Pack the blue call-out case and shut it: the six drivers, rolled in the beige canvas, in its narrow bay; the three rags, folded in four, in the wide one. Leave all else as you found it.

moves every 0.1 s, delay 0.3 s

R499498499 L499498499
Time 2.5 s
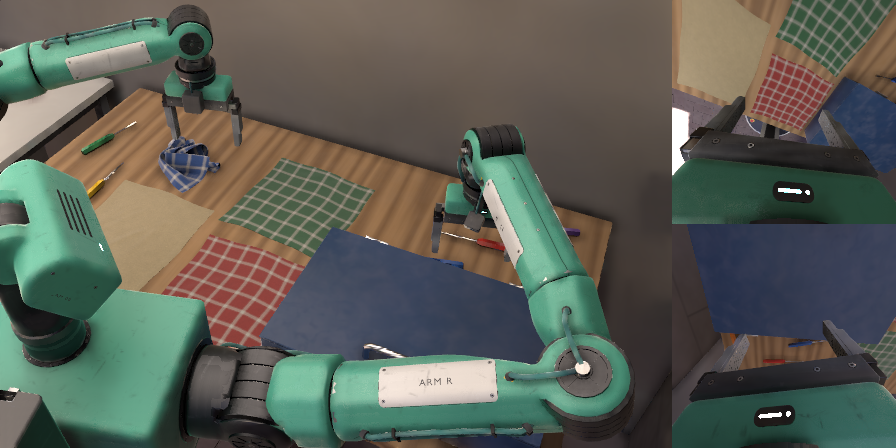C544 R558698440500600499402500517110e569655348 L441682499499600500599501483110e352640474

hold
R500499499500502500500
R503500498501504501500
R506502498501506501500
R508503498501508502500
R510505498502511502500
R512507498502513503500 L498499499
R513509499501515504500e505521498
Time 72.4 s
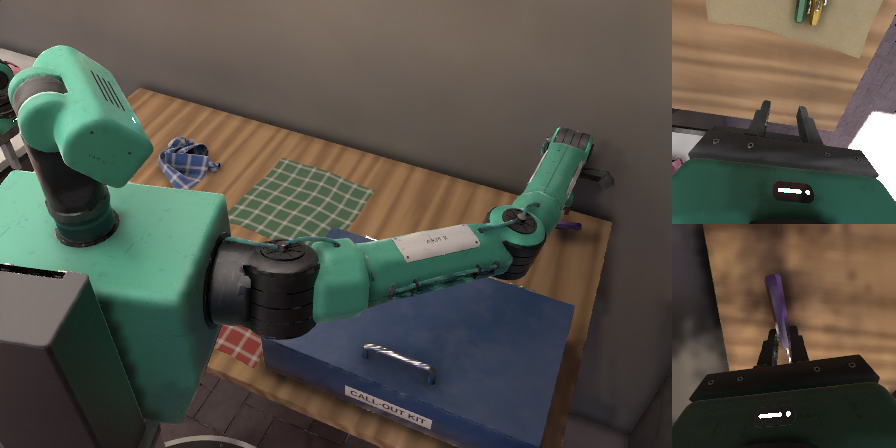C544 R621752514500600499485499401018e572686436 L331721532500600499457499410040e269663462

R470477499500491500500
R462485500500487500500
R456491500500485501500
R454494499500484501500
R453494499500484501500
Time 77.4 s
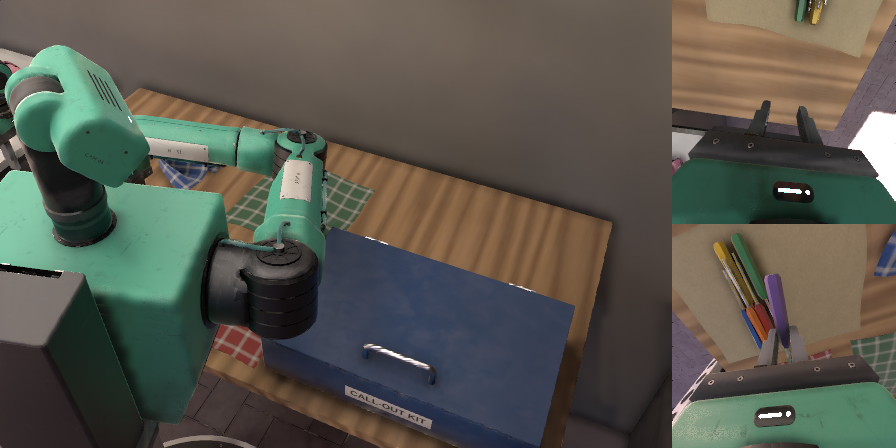C544 R390739508500600499555501584018e482690494 L331721532500600499457499410040e269663462

R483502497500496501500
R492500498
hold
hold
hold
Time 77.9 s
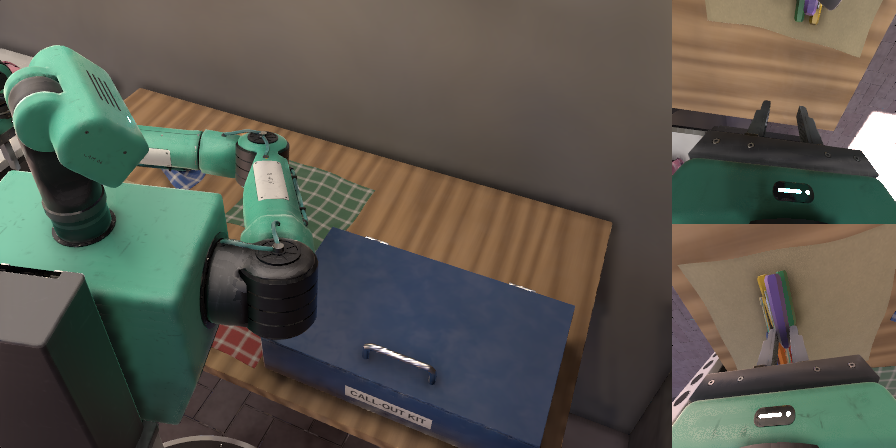C544 R374742506500600499543501590018e466690493 L331721532500600499457499410040e269663463

hold
hold
R502498499
hold
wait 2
R501509498
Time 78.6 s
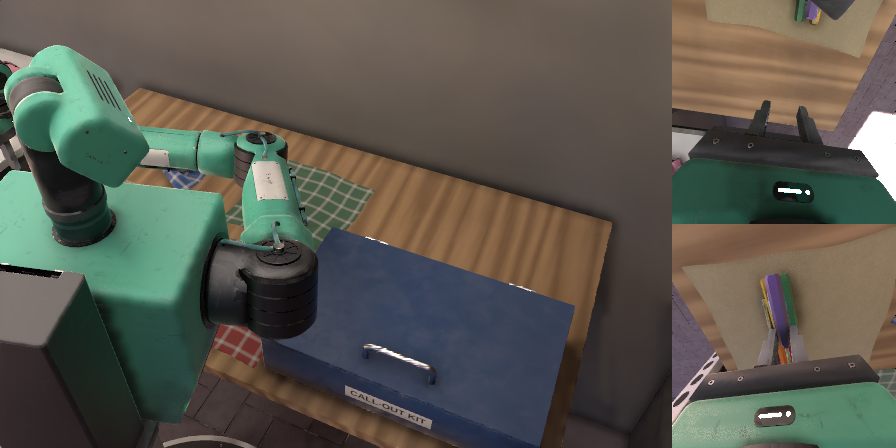C544 R374742506499600499543501590018e466690493 L331721532500600499457499410040e269663463

R501519498501500499500
R501523499
R501521499
R501512499
R501503499500500500510
R500498499500500500509
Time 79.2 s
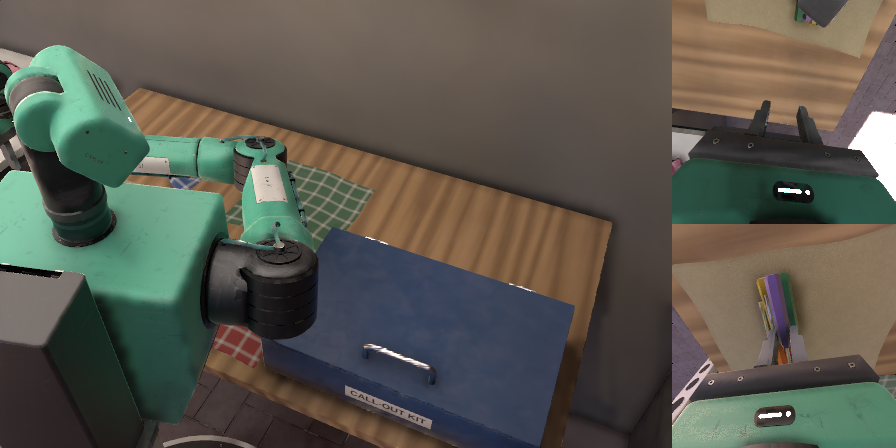C544 R374749506501600500543500590018e465693492 L331721532500600499457499410040e269663463

hold
hold
R501498499
hold
hold
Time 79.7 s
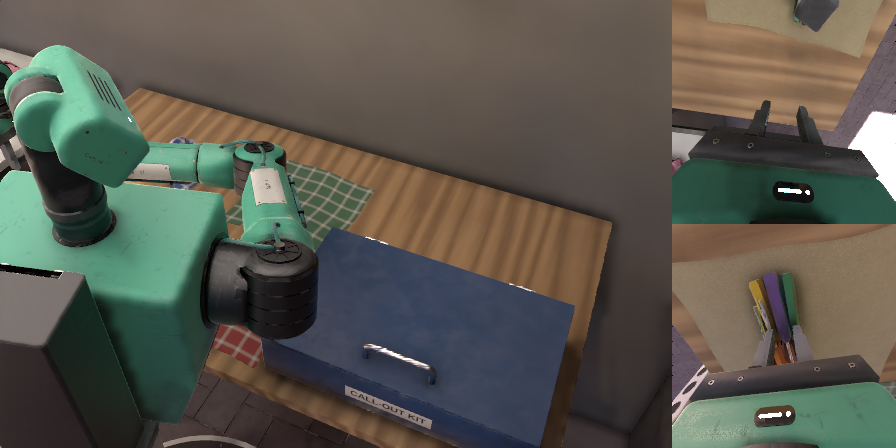C544 R374753506501600500543500590027e465695492 L331721532500600499457499410040e269663463

R501489499500500500503
R501478499500501500506
R502466499
R504459498500502500505
R509460498500506500500
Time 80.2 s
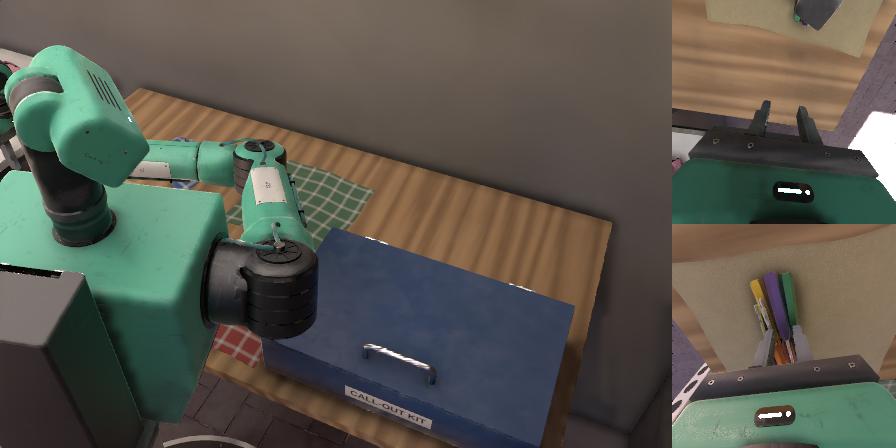C544 R374750506501600500543500590033e465694492 L331721532500600499457499410040e269663463

R515466499500510500505
R521471499500514500500
R523473498500516500505
R524474499500517500500e522483504
R524476499500516500500e524474504
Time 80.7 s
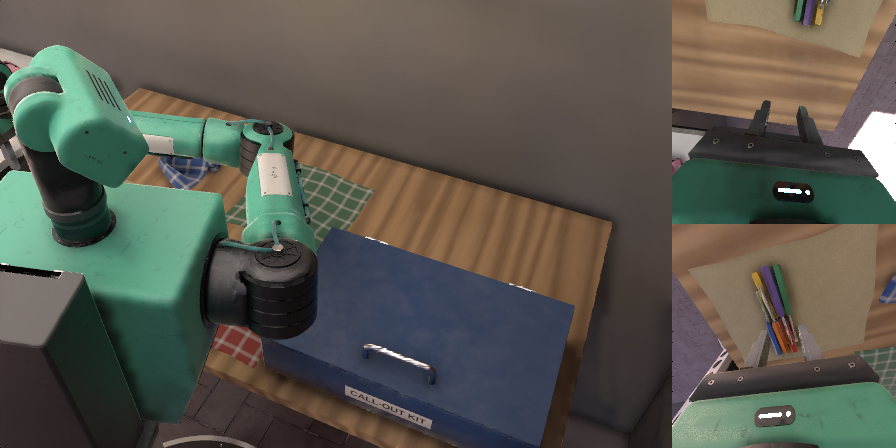C544 R378731506500600500553500585043e469685495 L331721532500600499457499410040e269663463

R520480499500513500500e517477503
R513486498500509500500 Le501501502
R507492498500505500500
R503496499500502500503
hold
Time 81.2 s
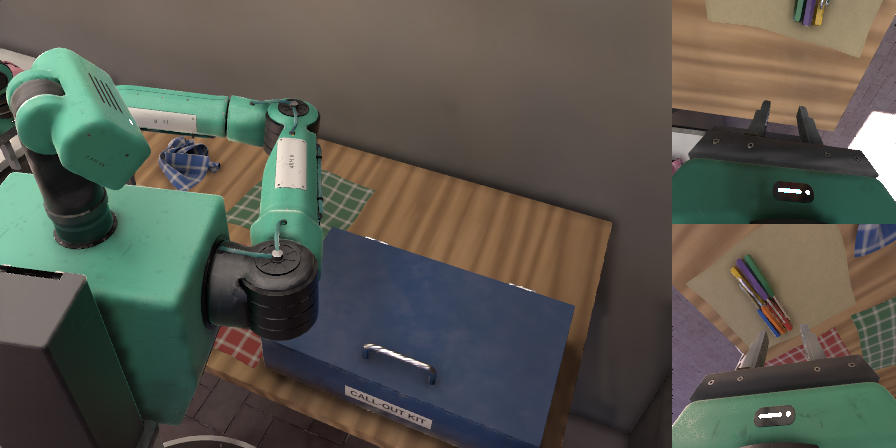C544 R390720506500600500575500566048e481674496 L331721532500600499457499410040e269664462

hold
hold
hold
hold
hold
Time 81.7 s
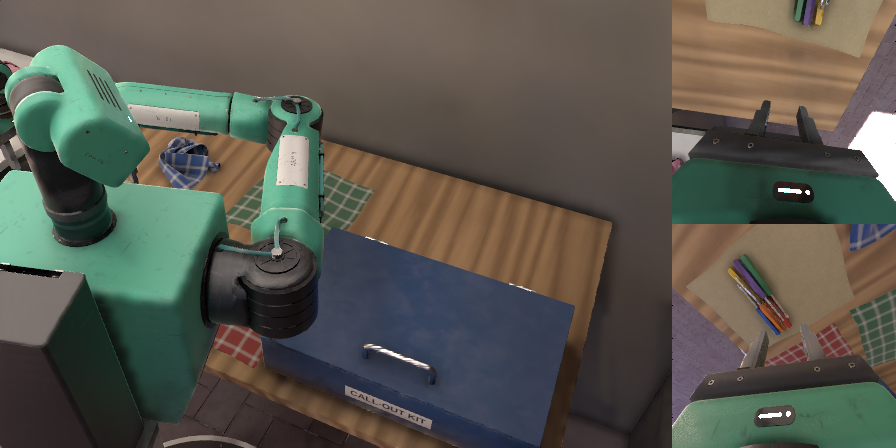C544 R391719506500600500577500564048e482673496 L331721532500600499457499410040e269663463

hold
B497501495
B488505482
B477511465
B467516450
B461519442
B460520439
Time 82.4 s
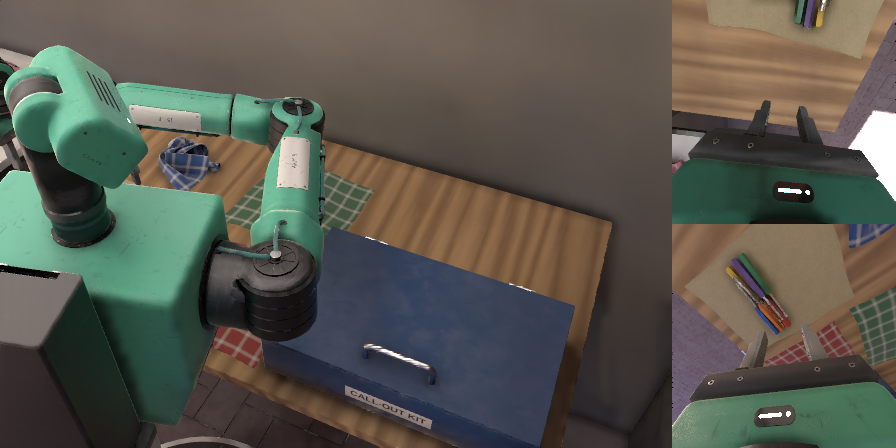C544 R392719505500600500578500562051e484673493 L333722533500600499455499411040e269663464

B464518445
B472513457
B483508473
hold
hold
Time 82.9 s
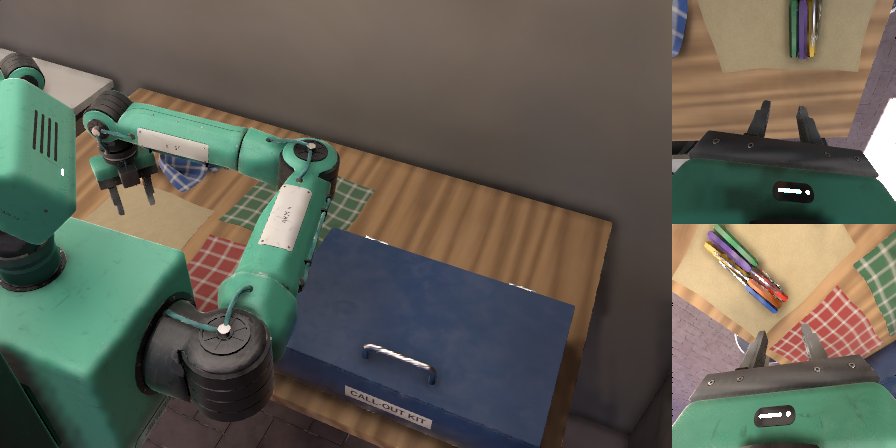C544 R402718489500600500589499545051e489672460 L350721529500600500437500422040e274663476

hold
hold
hold
hold
hold
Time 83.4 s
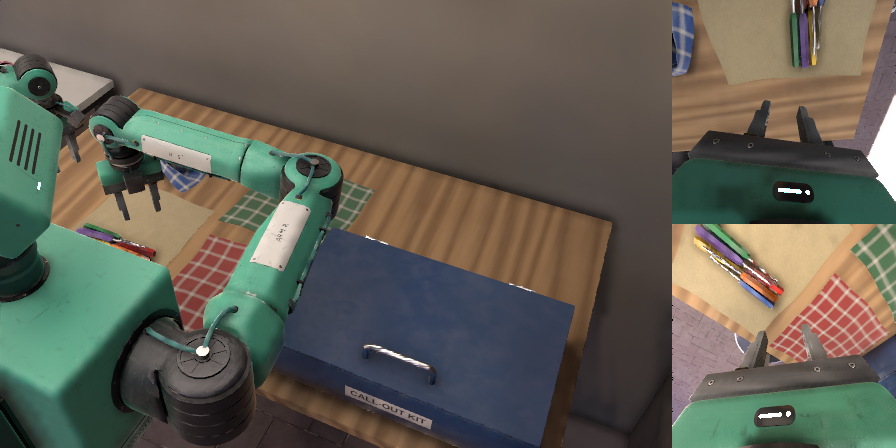C544 R405719487500600500591500541051e490673453 L354722529499600499434499425040e276663479

hold
R507498495
R513497490
R520496485
R526496481
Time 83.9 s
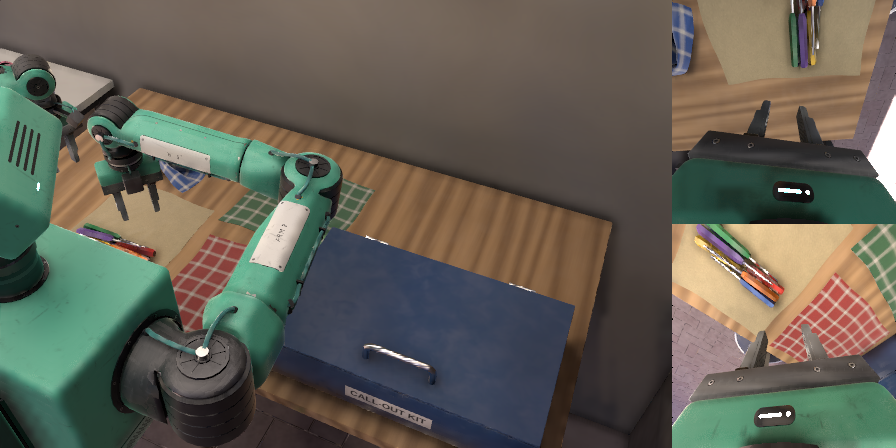C544 R405719487500600500591500541051e490673453 L354721528500600500434499425040e275663479

R533495477
R538494474
R540494473
R540495473
R540495473
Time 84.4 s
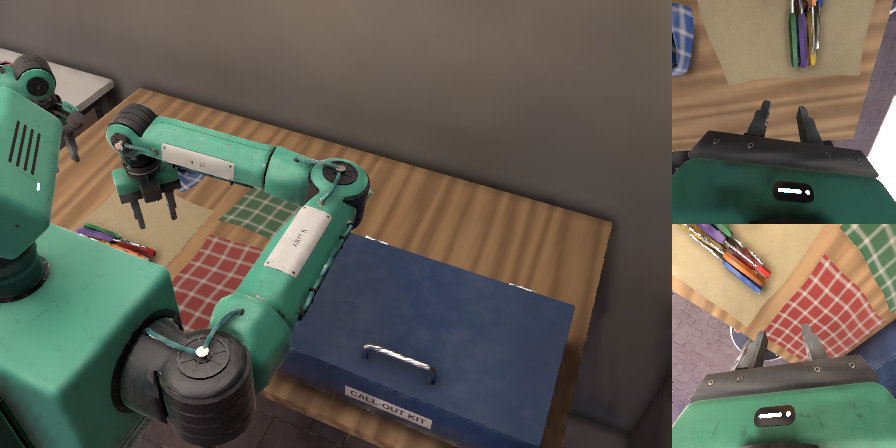C544 R416717479500600500591500541051e503673448 L354721528500600500434499425040e275663479

R540494472
R540494472
R541495473
R540495473
R540495473
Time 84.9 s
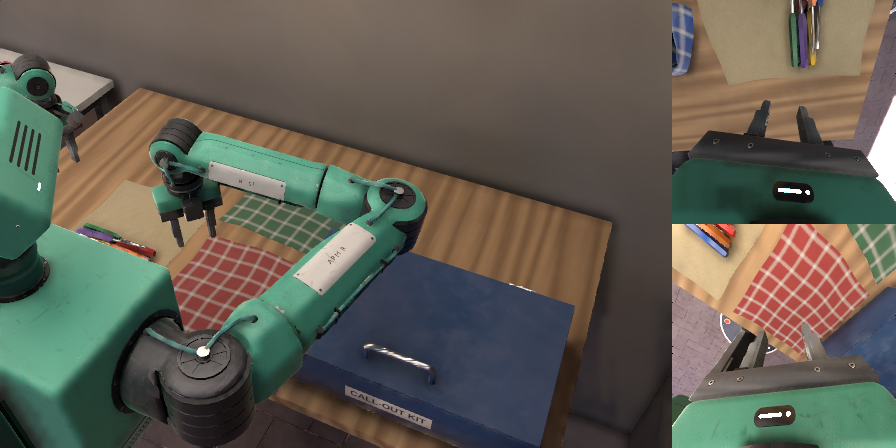C544 R438715464500600500591500541051e525673435 L354721528500600500434499425040e275663478

R540494472
R540495472
R540495473500499499500
R540495473500498499500
R540496473500495499500
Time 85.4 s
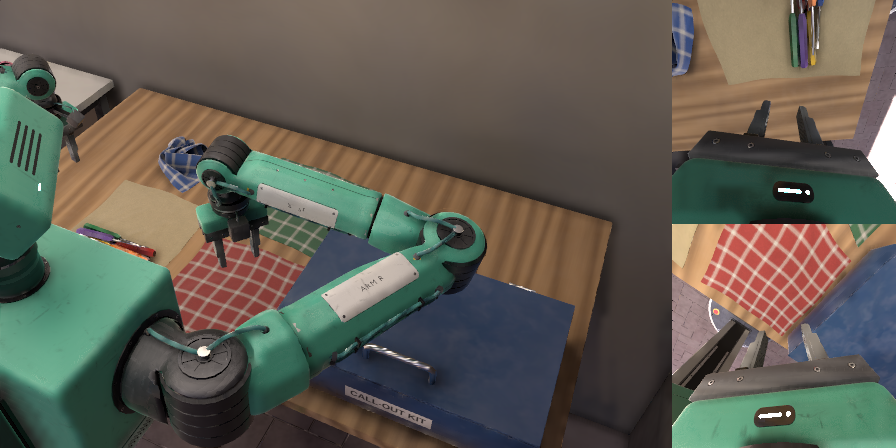C544 R459713449500600500591500541051e544673414 L354721528500600500434499425040e275663478

R541498473501492499500
R541499473501488498500
R540500473502486497500
R540500473502485497500
R540500473502484498500
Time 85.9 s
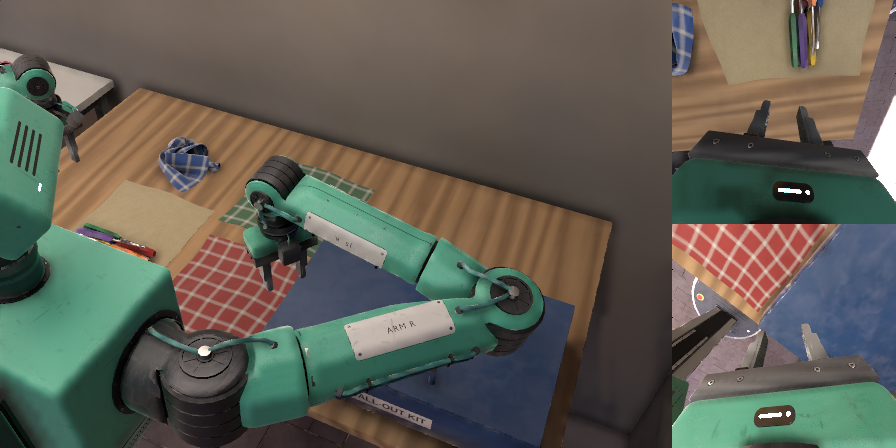C544 R481711434501600501588498547051e558673385 L354721528500600499434499425040e275663478

R540500473502483498500
R540500473502483497500
R540500474502484497500
R539500474502484497500
R534500477502486497500
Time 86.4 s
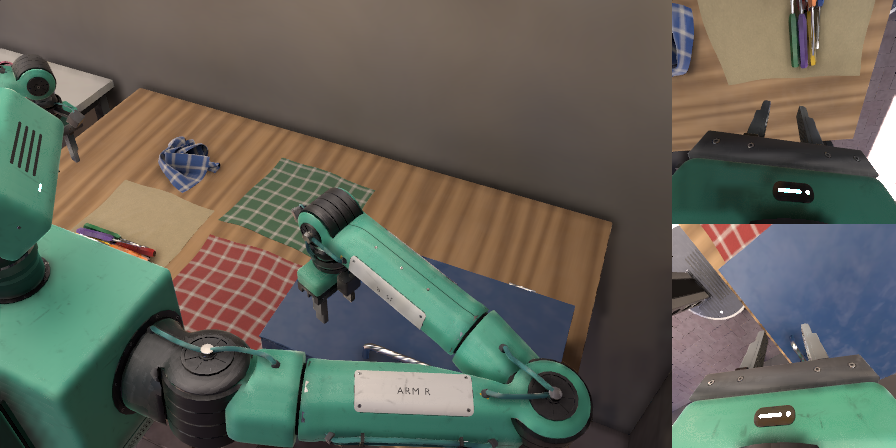C544 R503712419504600506570493571051e561673348 L354721528500600500434499425040e275663479

R528500481501488498500
R521500486501491499500
R515499489501494499500
R508499494500497499500
hold
